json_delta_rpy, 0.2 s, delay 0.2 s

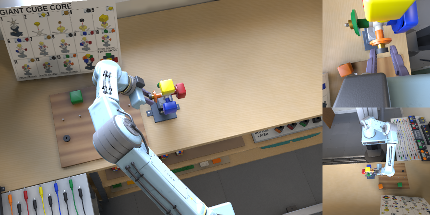R 613 56 148, -20 -67 -72, -97 1 26, 29. Base. Camera 82 234 1336, 36 -16 -92, -28 -96 6

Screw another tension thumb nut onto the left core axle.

{"arm": {"position": {"x": 4.0, "y": 0.0, "z": -5.5}}}
